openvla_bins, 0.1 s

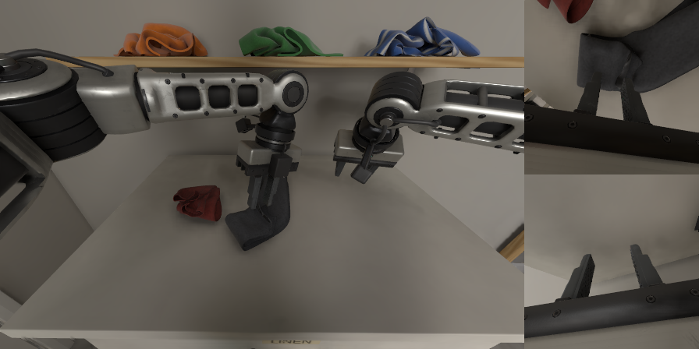R 215 -5 450, 13 48 87, -96 -14 23, 49. L -4 53 386, -18 89 43, 84 -8 53, 27. Base. Head 0 32. Camera 1118, 0 -85 -53

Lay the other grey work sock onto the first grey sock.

128 128 128 128 128 128 114 124 127 124 132 132 122 63 128 128 128 128 128
